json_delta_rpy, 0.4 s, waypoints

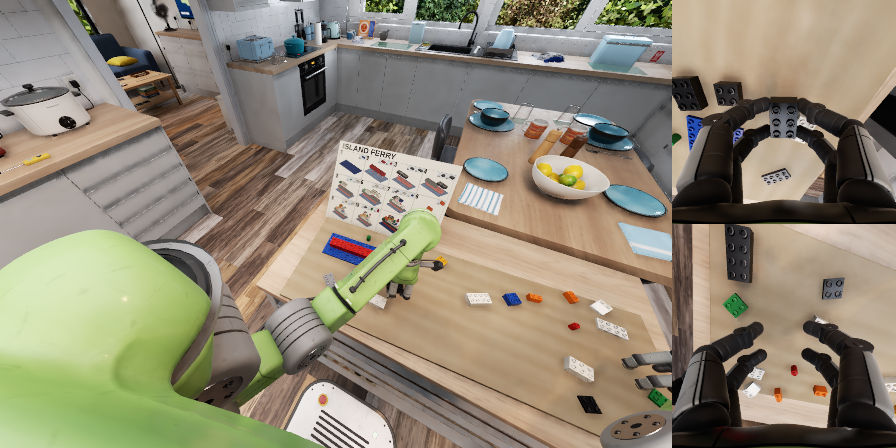R 476 -522 108, 0 0 -100, -38 93 0, 43, tips 18 -30 147, 18 29 147, -18 29 147, -18 -30 147. L 444 21 73, 0 0 -100, -94 -35 0, 25, tips 18 20 146, 18 -21 146, -18 -21 146, -18 20 146. Base. Camera 102 34 675, 59 31 -75, 46 -89 0

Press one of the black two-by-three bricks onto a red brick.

{"right": {"position": {"x": 0.2, "y": -0.1, "z": -0.2}, "thumb": {"thumb_x": 0.0, "thumb_y": 0.0, "thumb_z": -0.1}, "index": {"index_x": 0.0, "index_y": 0.3, "index_z": 0.1}, "middle": {"middle_x": 0.0, "middle_y": 0.3, "middle_z": 0.1}, "ring": {"ring_x": 0.0, "ring_y": -0.3, "ring_z": 0.1}}, "left": {"position": {"x": 63.4, "y": 71.7, "z": 8.8}, "rotation": {"roll": 0.5, "pitch": 0.2, "yaw": -10.9}, "grip": 0.08, "thumb": {"thumb_x": 0.0, "thumb_y": -25.0, "thumb_z": -12.3}, "index": {"index_x": 0.0, "index_y": 35.8, "index_z": -18.8}, "middle": {"middle_x": 0.0, "middle_y": 36.4, "middle_z": -19.6}, "ring": {"ring_x": 0.0, "ring_y": -36.2, "ring_z": -19.5}}, "base": {"forward": 0.0, "left": 0.1, "turn_left": 0.0}}
